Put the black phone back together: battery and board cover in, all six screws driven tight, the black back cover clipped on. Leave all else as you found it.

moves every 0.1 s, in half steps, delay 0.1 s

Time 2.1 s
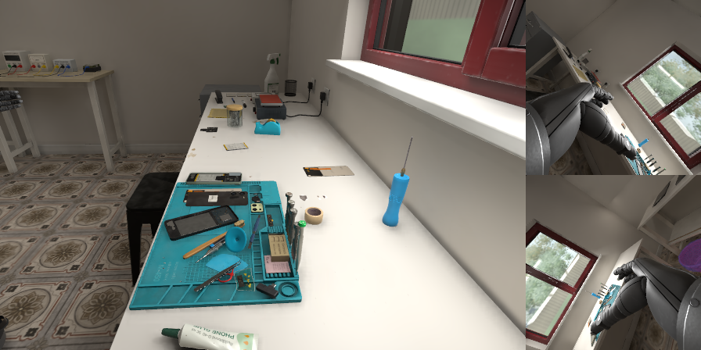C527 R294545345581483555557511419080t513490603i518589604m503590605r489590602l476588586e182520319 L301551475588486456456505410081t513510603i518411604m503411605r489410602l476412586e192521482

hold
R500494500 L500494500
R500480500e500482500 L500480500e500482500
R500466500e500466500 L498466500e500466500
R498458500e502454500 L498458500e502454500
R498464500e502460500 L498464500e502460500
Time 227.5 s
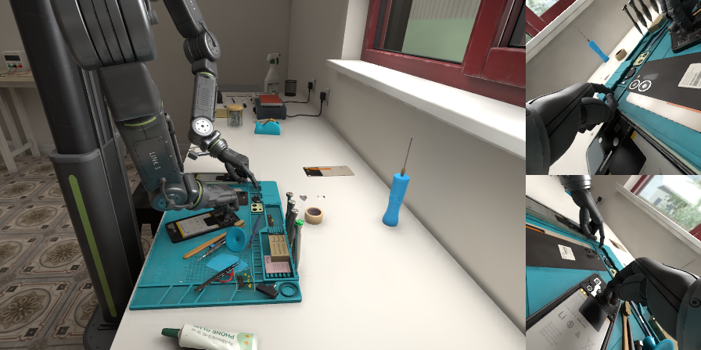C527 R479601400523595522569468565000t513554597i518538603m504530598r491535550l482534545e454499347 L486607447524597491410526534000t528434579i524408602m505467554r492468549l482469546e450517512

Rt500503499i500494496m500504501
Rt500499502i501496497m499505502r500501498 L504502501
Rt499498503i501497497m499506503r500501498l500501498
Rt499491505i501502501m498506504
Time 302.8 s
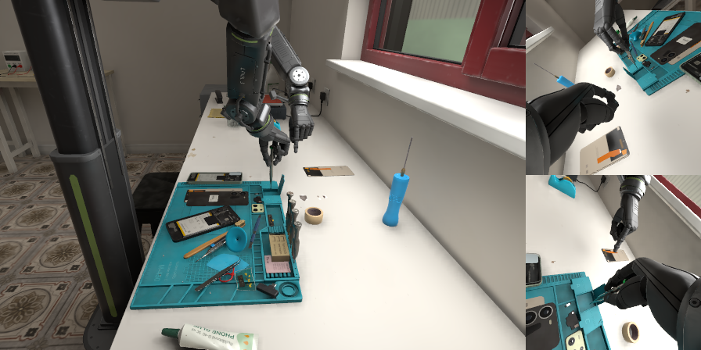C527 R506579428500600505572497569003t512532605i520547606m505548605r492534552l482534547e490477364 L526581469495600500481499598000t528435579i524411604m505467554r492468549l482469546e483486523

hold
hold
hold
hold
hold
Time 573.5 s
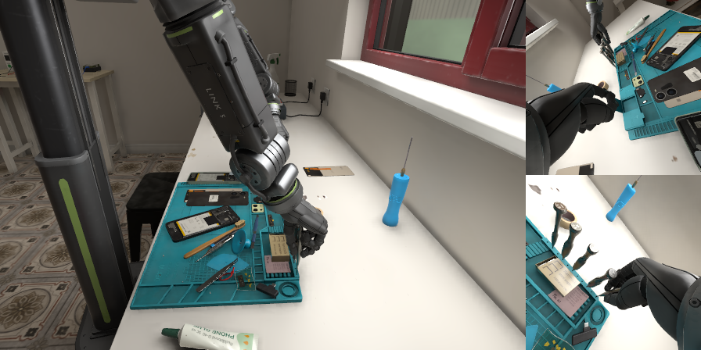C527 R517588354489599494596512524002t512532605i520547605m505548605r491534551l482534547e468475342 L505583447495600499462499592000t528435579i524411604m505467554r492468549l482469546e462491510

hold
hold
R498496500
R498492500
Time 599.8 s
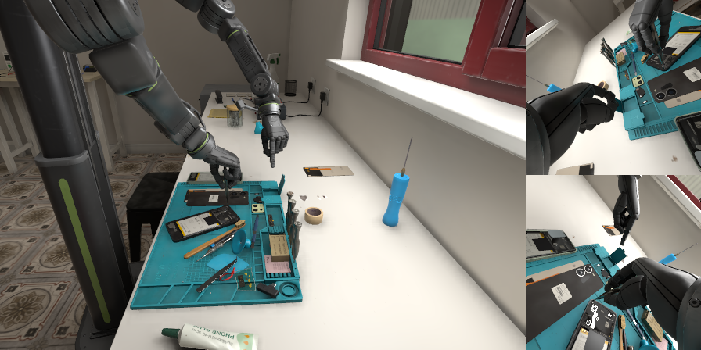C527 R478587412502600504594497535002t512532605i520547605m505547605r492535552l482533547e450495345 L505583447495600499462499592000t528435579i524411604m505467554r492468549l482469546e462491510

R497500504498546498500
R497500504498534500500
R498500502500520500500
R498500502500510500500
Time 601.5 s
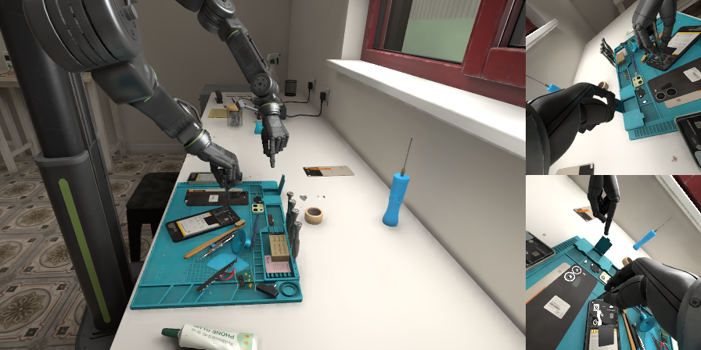C527 R478587412503600503600496508002t513532605i520547606m505547605r492535552l482533547e448499348 L505583447495600499462499592000t528435579i524411604m505467554r492468549l482469546e462491510

R498492502
R498488502
R498486500500498500500
R496490499500484500500t499504499i500497499m500499500
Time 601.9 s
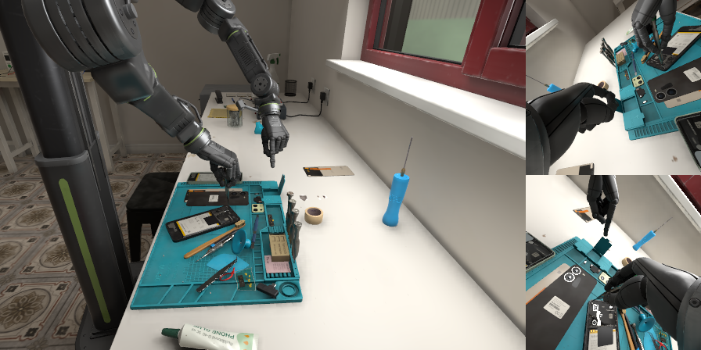C527 R478585412503600503600496508002t513532605i520547606m505547605r492535552l482533547e448498347 L505583446495600499462499592000t528435579i524411604m505467554r492468549l482469546e462491510

R494494501500466500500
R494498499500450500500
R496498497500440500500
R498498498500432500500
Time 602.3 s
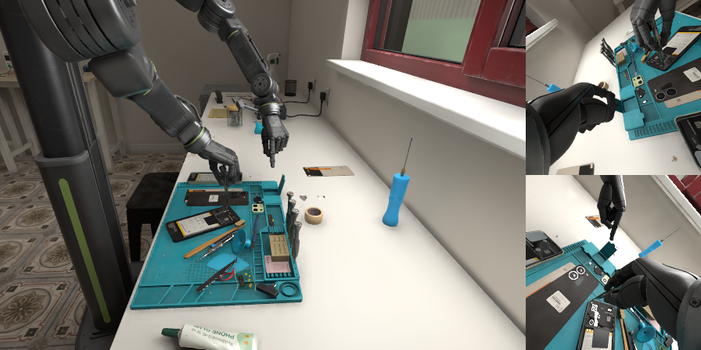C527 R477585412502600503595497530002t512532605i521547605m505548606r492535552l482533547e450494344 L505583447495600499462499592000t528435579i524411604m505467554r492468549l482469546e462491510

R500498500500426500500
R500498498500418500500e535460485
R500500498500410500500
R500498498500400500500
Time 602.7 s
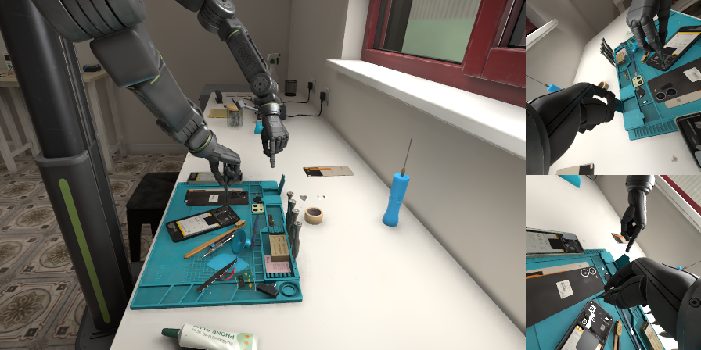C527 R478585412501600504573496568002t512532605i521547605m505548606r492535552l482533547e454488342 L505583446495600499462499592000t528435579i524411604m505467554r492468549l482469546e462491510

R500498498500390502500
R500498500500380502500
R504498501500374502500t501504499m500498499
R504498499500368500500e609464566
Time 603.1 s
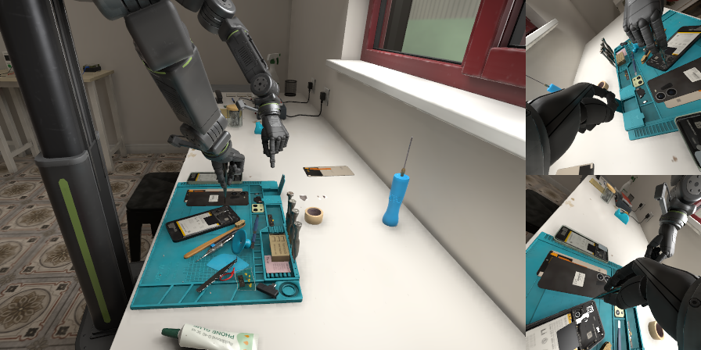C527 R477585412498600504519497598002t512532605i521547605m505548606r492535552l482533547e467482345 L505583446495600499462499592000t528435579i524411604m505467554r492468549l482469546e462491510

R507496497498362500500
R505498495496358499500
R505498497496358501500
R504498499496360501500e566506595
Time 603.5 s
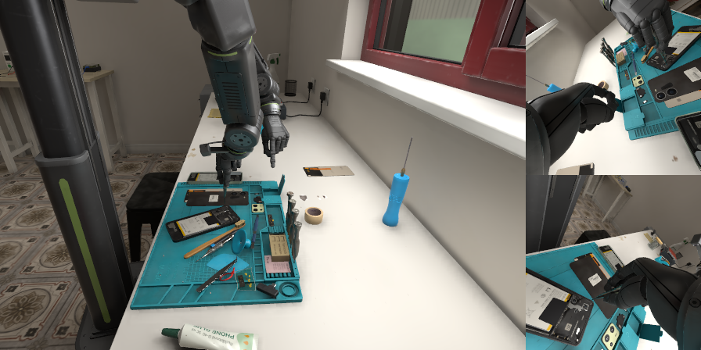C527 R478585412497600502445497584002t513532605i521547605m505547606r492535552l482533547e482479357 L506583447495600499462499592000t528435579i524411604m505467554r492468549l482469546e462491510

R504498501496364499500
R502498502496370499500e539518585
R501500504496376497500
R501500506498384500500e521522572
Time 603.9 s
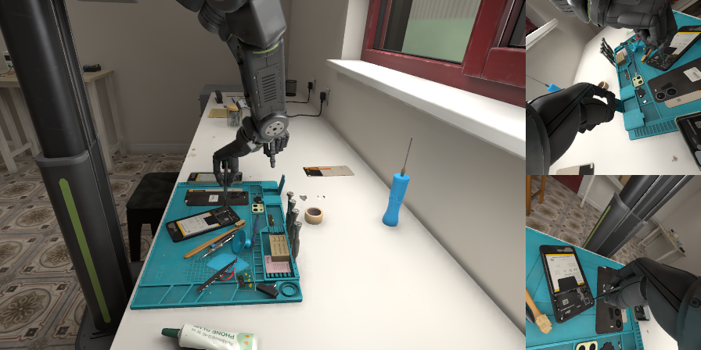C527 R478585411497600499403497526002t513532605i521547605m505547606r492535552l482533547e489481370 L506583447495600499462499592000t528435579i524411604m505467554r492468549l482469546e462491510

R501500506498394498500
R499498506498404500500
R497498506498412498500
R497498506498422498500
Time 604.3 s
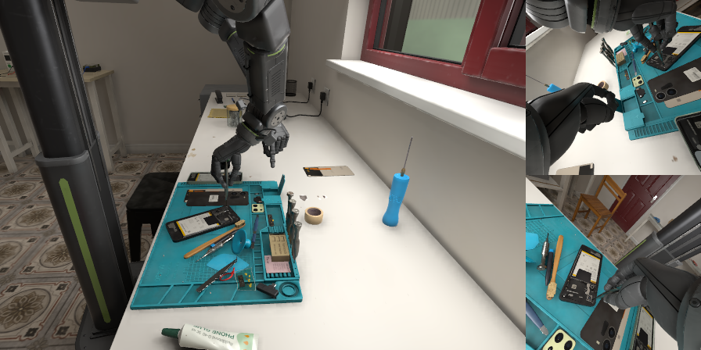C527 R479585411499600497405498470002t513532605i521547605m505547606r492535552l482533547e493482381 L506583446495600499462499592000t528435579i524411604m505467554r492468549l482469546e463491510

R497498506500430498500
R497500504500436500500
R497498504500444500500
R497498504498460500500
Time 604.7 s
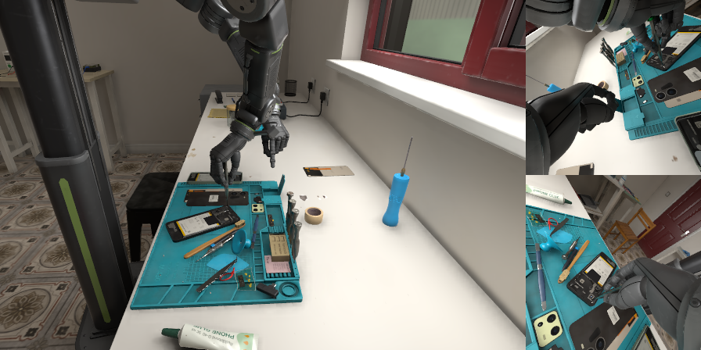C527 R479585412500600497422498437002t513532605i521547605m505547606r492535552l482533547e495482388 L506583447495600499462499592000t528435579i524411604m505467554r492468549l482469546e463491510

hold
hold
hold
R498500500
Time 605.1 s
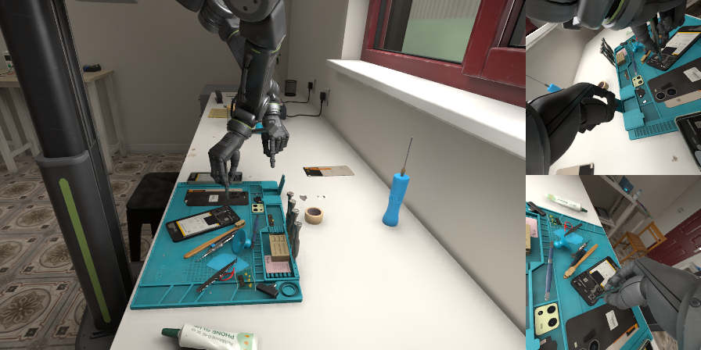C527 R479585412501600496429498430002t513532605i521547605m505547606r492535552l482533547e495482390 L506583447495600499462499592000t528435579i524411604m505467554r492468549l482469546e463491510

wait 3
R495498503
R493498505
R493500507
R493500507500500498500
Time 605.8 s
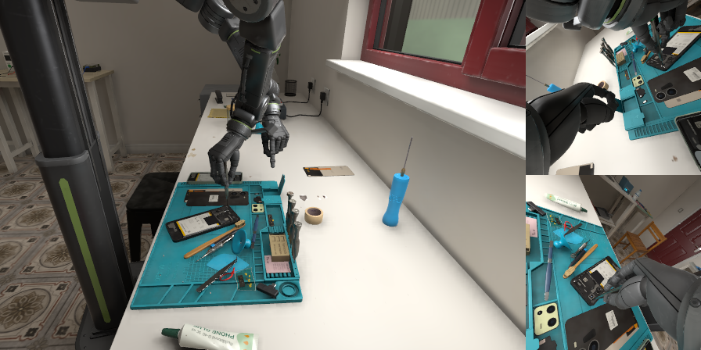C527 R478585413501600496428498430002t512532605i521547605m505547606r492535552l482533547e495483390 L506583447495600499462499592000t528435579i524411604m505467554r492468549l482469546e463491510

hold
R495500503
hold
hold
Rt501505498
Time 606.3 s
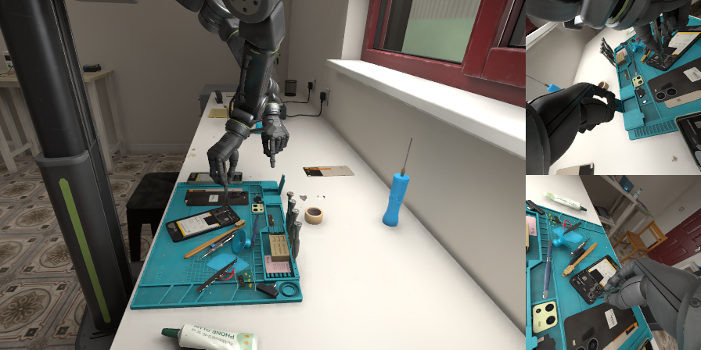C527 R478585413502600496428499430002t513532605i521547605m505547606r492535552l482533547e495483391 L506583447495600499462499592000t528435579i524411604m505467554r492468549l482469546e463491510

hold
hold
R498498502
R499500504500500502500
R499502504
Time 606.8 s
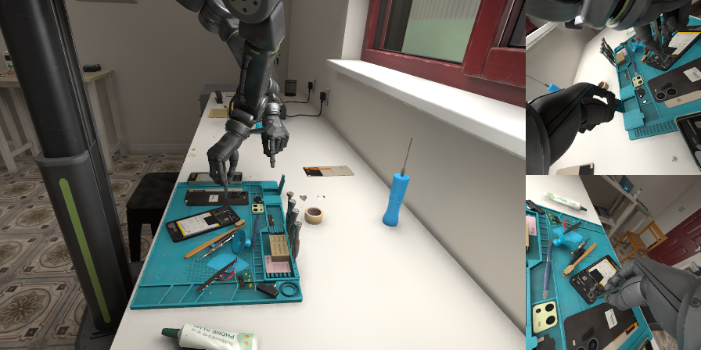C527 R478585413502600496428499430002t513532604i521547605m505547606r492535552l482533547e495483391 L506583447495600499462499592000t528435579i524411604m505467554r492468549l482469546e463491510

R500504502
R498504502
R498504500
hold
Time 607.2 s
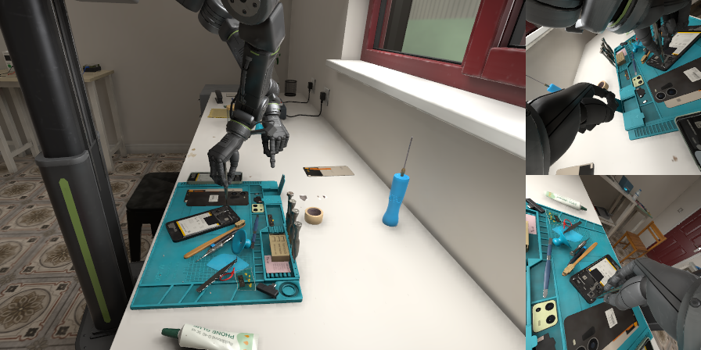C527 R478586413500600496428498430002t513532604i521547605m505547606r492535552l482533547e494484391 L506583447495600499462499592000t528435579i524411604m505467554r492468549l482469546e463491510

hold
hold
hold
hold
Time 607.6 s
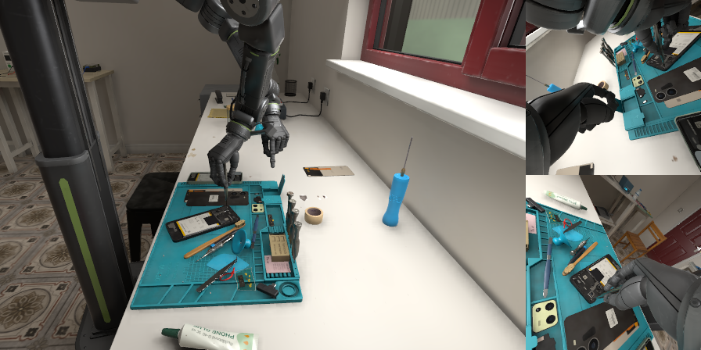C527 R478586413501600496428498430002t513532604i521547605m505547606r492535552l482533547e494484391 L506583447495600499462499592000t528435579i524411604m505467554r492468549l482469546e463491510

hold
hold
R498496502
R498494502
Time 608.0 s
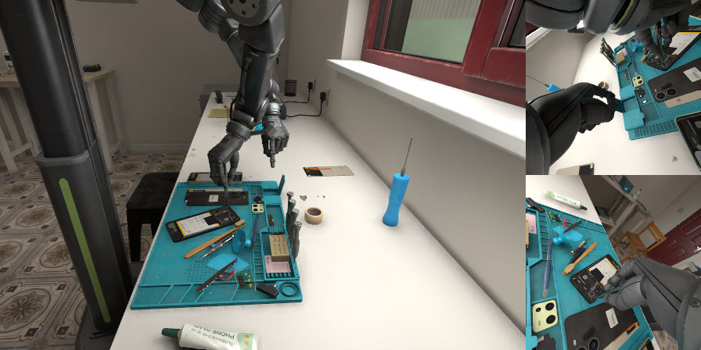C527 R478586413501600496428498430002t513532604i521547605m505547606r492535552l482533547e494484391 L506583447495600499462499592000t528435579i524411604m505467554r492468549l482469546e463491510

R498492502
hold
R500494500
hold
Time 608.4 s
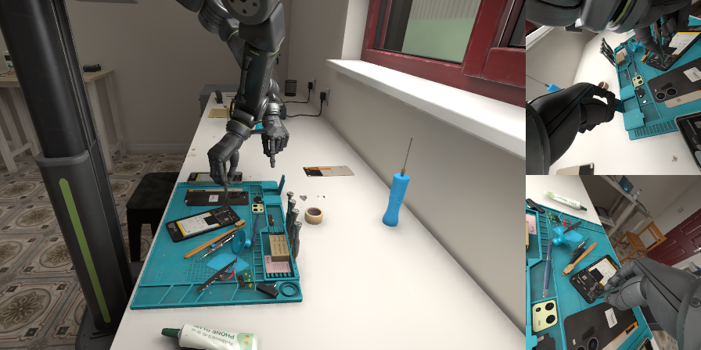C527 R478586414501600496428498430002t513532604i521547605m505547606r492535552l482533547e495483391 L506583447495600499462499592000t528435579i524411604m505467554r492468549l482469546e463491510

hold
hold
hold
hold
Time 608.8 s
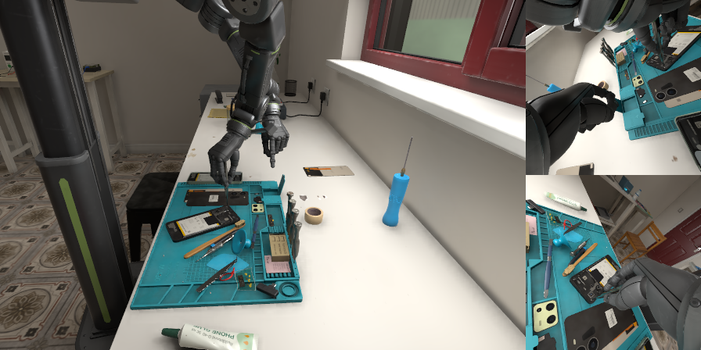C527 R478585413501600496428498430002t513532604i521547605m505547606r492535552l482533547e495483391 L506583447495600499462499592000t528435579i524411604m505467554r492468549l482469546e463491510

hold
R496500501
R496502501
hold
R498504502
hold
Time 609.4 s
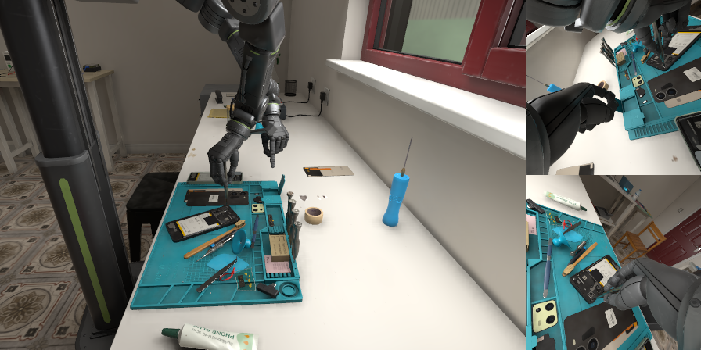C527 R478586413501600496428498430002t513532604i521547605m505547606r492535552l482533547e495483391 L506583447495600499462499592000t528435579i524411604m505467554r492468549l482469546e463491510

R500504500
hold
hold
R498500502
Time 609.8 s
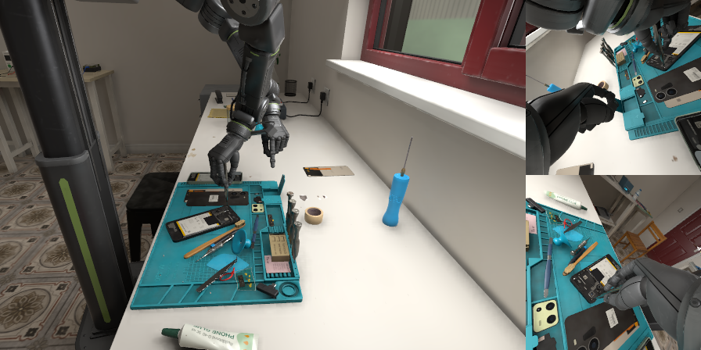C527 R478587413501600496428498430002t513532604i521547605m505547606r492535552l482533547e494484391 L506583447495600499462499592000t528435579i524411604m505467554r492468549l482469546e463491510

hold
hold
hold
hold
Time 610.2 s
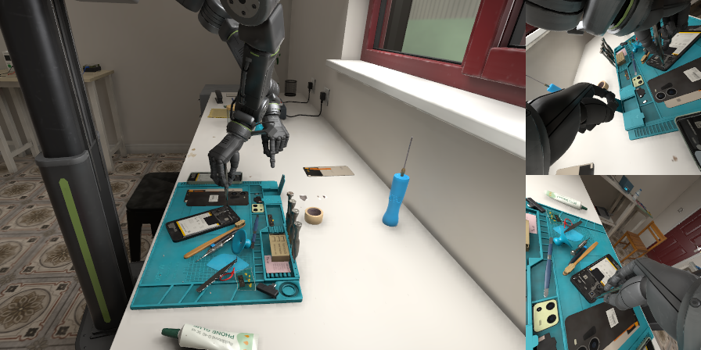C527 R478587414501600496428498430002t513532604i521547605m505547606r492535552l482533547e494484391 L506583447495600499462499592000t528435579i524411604m505467554r492468549l482469546e463491510

hold
R498500500
hold
R498500498
hold
R497500495
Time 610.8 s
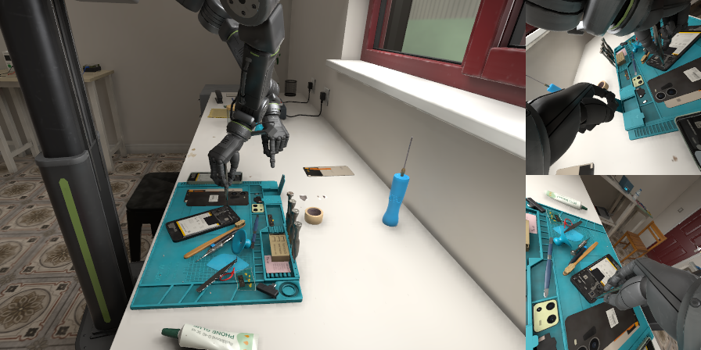C527 R478587413501600496428498430002t513532604i521547605m505547605r492535552l482533547e494484391 L506583447495600499462499592000t528435579i524411604m505467554r492468549l482469546e462491510

R497500495
R499500494
hold
R499500496500500502500
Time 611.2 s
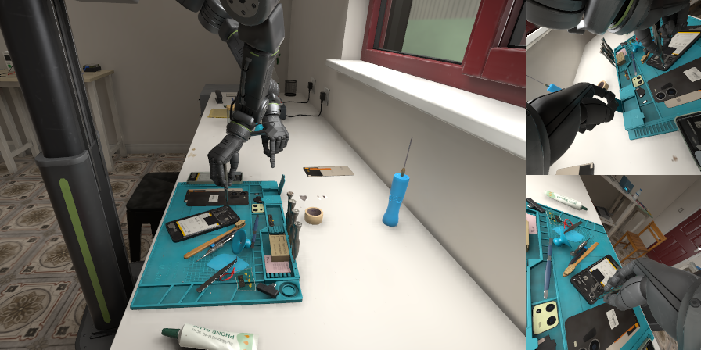C527 R478587413501600496428498430002t513532604i521546605m505547605r492535552l482533547e494484390 L506583447495600499462499592000t528435579i524411604m505467554r492468549l482469546e462491510

hold
hold
hold
hold
